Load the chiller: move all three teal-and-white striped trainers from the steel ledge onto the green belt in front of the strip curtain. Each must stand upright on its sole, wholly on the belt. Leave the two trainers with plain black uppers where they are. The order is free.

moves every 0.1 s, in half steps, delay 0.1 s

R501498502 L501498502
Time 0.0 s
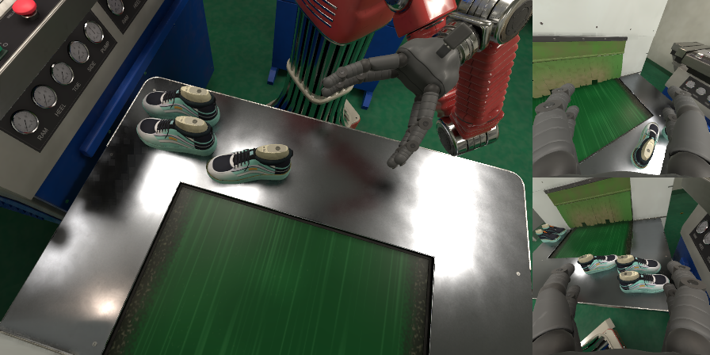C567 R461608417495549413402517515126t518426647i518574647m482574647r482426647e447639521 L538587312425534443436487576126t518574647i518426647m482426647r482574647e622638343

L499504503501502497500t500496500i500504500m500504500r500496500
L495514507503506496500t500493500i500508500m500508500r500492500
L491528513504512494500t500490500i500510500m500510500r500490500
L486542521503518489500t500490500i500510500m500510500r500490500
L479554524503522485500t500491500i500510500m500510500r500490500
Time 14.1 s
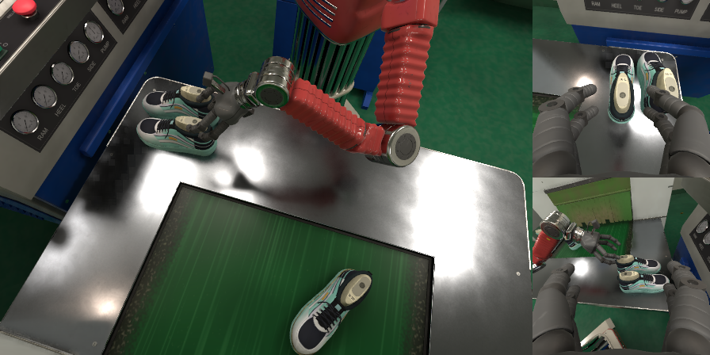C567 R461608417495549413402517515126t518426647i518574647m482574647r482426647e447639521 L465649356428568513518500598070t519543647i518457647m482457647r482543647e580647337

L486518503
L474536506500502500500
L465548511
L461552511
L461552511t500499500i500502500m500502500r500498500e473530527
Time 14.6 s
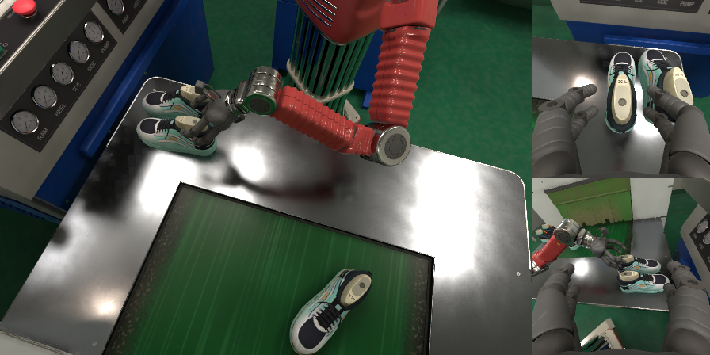C567 R461608417495549413402517515126t518426647i518574647m482574647r482426647e447639521 L460657357428568514519500598070t519543647i518457647m482457647r482543647e577650339

L469544509t500495500i500505500m500505500r500495500
L475536508
L482524505t500495500i500504500m500504500r500496500
L488516504t500492499i500512499m500512499r500488499
L495506503t500483496i500525494m500526494r500475494
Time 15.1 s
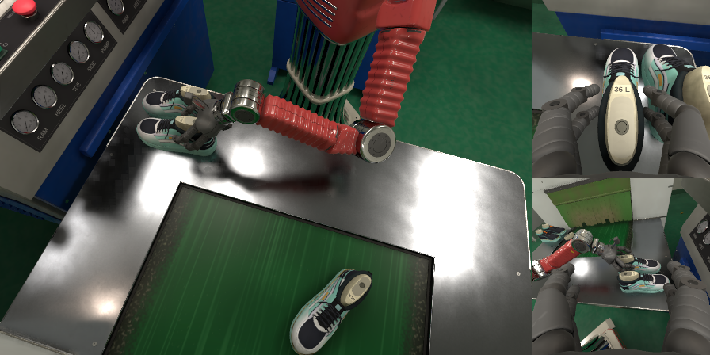C567 R461608417495549413402517515126t518426647i518574647m482574647r482426647e447639521 L451669359428568514519500598060t519538647i518462647m482461647r482538647e571655345

Lt500501500i500499500m500501500r500499500
Lr500501500
Lt500501502i500496502m500500501r500500501
Lt500491500i500499500m500500501r500499500
Lt500488500i500500501r500499500
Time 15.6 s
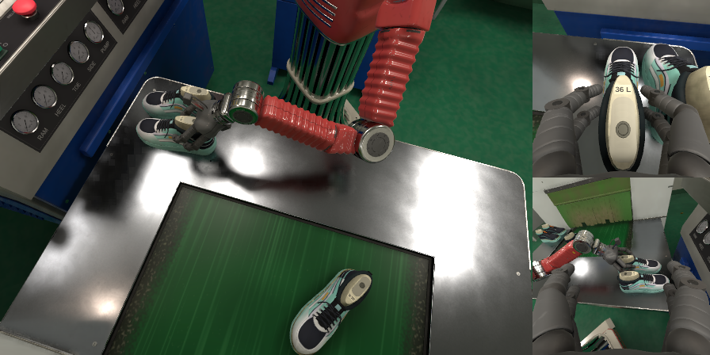C567 R461608417495549413402517515126t518426647i518574647m482574647r482426647e447639521 L451669359428568514519500598050t519532647i518467647m482462647r482537647e570656345

Lt500495499i500508499m500509499r500491499
Lt500486494i500527492m500529492r500472492
Lt500475488i500543481m500546482r500456483
Lt500471486i500542479m500550478r500452478
L503486501t500473487i500539480m500547479
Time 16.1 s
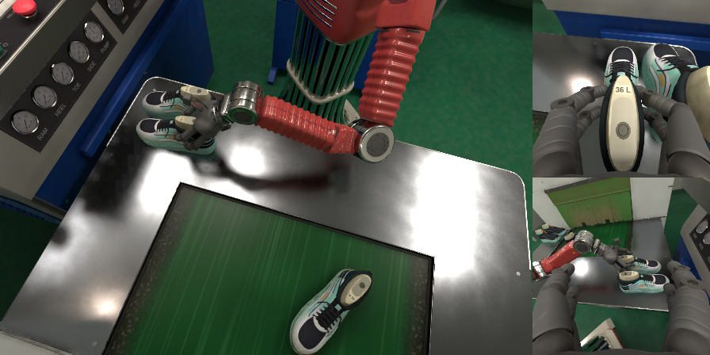C567 R461608417495549413402517515126t518426647i518574647m482574647r482426647e447639521 L451670359428568514519500598033t519523645i518475645m482466646r482534646e570656345

L503472501i500537481m500544480r500455479
L500452500m500542481r500458481
L500442500t500477489r500461482
L503446501
L503458501
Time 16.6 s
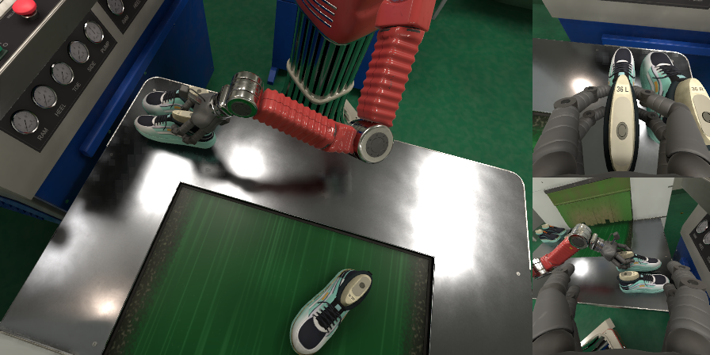C567 R461608417495549413402517515126t518426647i518574647m482574647r482426647e447639521 L451662359429569514519500598024t518519644i518479645m482472645r482527644e568653343

L503474501
hold
hold
L512488487
L522484473
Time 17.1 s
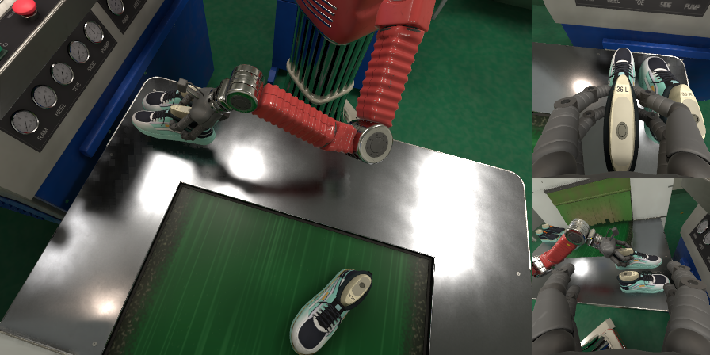C567 R461608417495549413402517515126t518426647i518574647m482574647r482426647e447639521 L451658359429569514519500598024t518519644i518479645m482472645r482527644e567652342

L534478453e535488485
L544474441501496502500
L554468425499488503500
L561468417498480501500
L562472415500474500500
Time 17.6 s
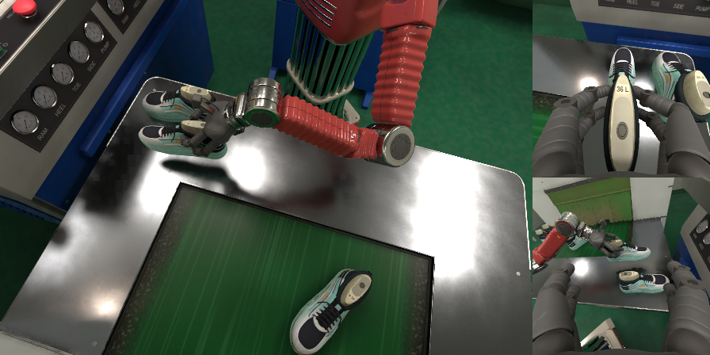C567 R461608417495549413402517515126t518426647i518574647m482574647r482426647e447639521 L462653343427568510513500599024t518519644i518479645m482472645r482527644e577647337

L562480415500470500500e562480489
L563486412501466502500
L565488411501464502500
L563490412498466501500
L562494415498466501500e550482501
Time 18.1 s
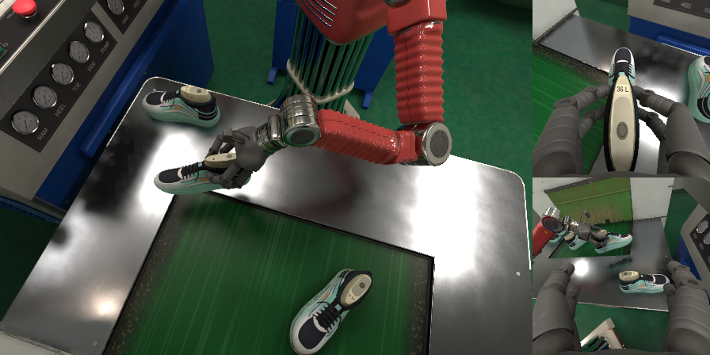C567 R461608417495549413402517515126t518426647i518574647m482574647r482426647e447639521 L478650319428568488484499599024t518519644i518479645m482472645r482527644e595641334

L563494412500466500500e545486504
L561494413500466500500
L563492412498466501500
L562496415498466501500
L560500415500466500500e523498506
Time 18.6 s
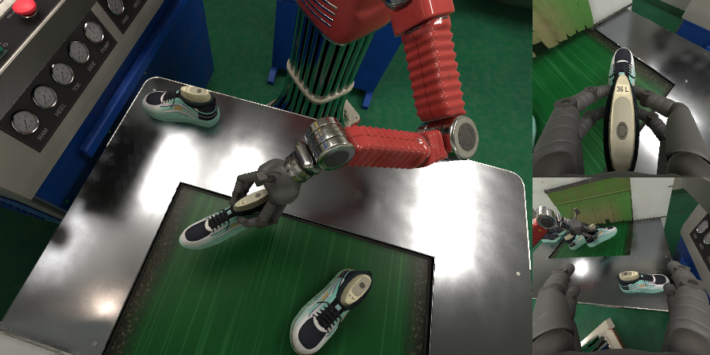C567 R461608417495549413402517515126t518426647i518574647m482574647r482426647e447639521 L494650294435568467454500589024t518519644i518479645m482472645r482527644e607636335

L561506413500466500500t500478490m500539481r500462483e515504508
L558514416498472501500e513506509
L555522423498478501500
L548534435498486501500
L537542450500492500500
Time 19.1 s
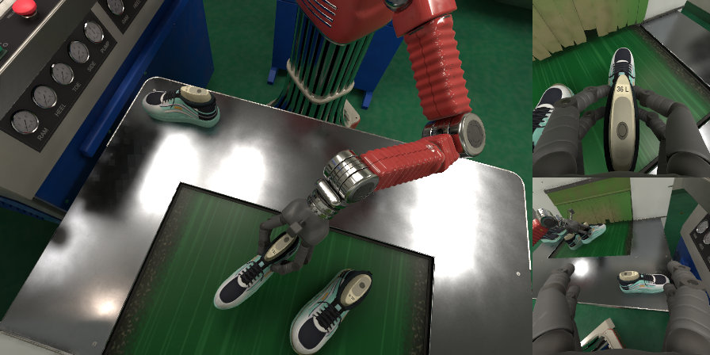C567 R461608417495549413402517515126t518426647i518574647m482574647r482426647e447639521 L510656271446569452433500575024t518519644i518479645m482472645r482527644e612637336

L527548464
L516548478
L510544493
L506534499
L504522503
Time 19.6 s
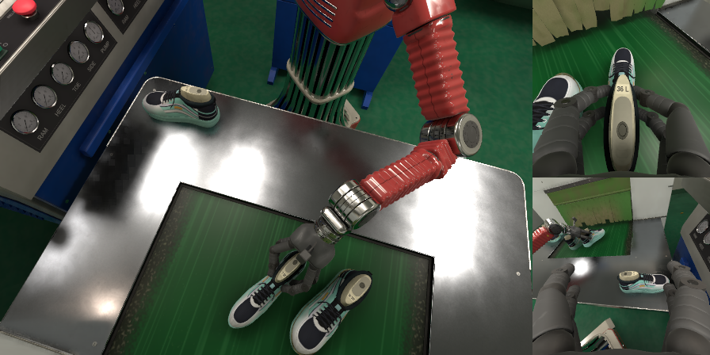C567 R461608417495549413402517515126t518426647i518574647m482574647r482426647e447639521 L514669264447569451432500573024t518519644i518479645m482472645r482527644e613640339

L501516502498500501500t500484493i500527487m500531488r500470489e496518509
L499506503t500494498i500510497m500511497r500489498e496514506
Lt500501500i500500501m500500501r500500501
Li500499500m500499500
Lr500500499
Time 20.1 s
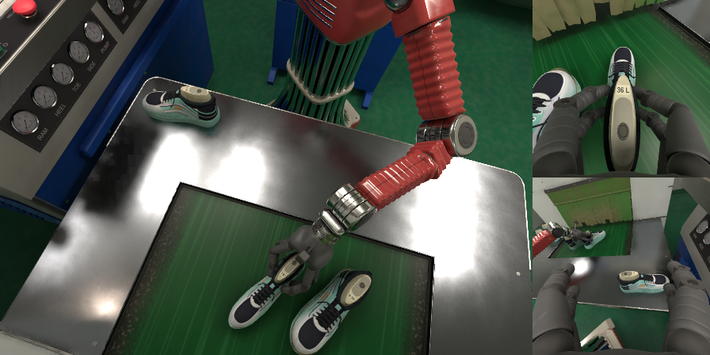C567 R461608417495549413402517515126t518426647i518574647m482574647r482426647e447639521 L515673264447568450432500573028t518521644i518477646m482470646r482529646e612643340

Lt500500499i500500499m500501499
Lt500502500i500499499m500500499r500501499
Lt500509501i500492500m500496500r500506500
Lt500514502i500488501m500493500r500509501
Lm500492500r500509501
Lt500506501i500494501m500496501r500504501
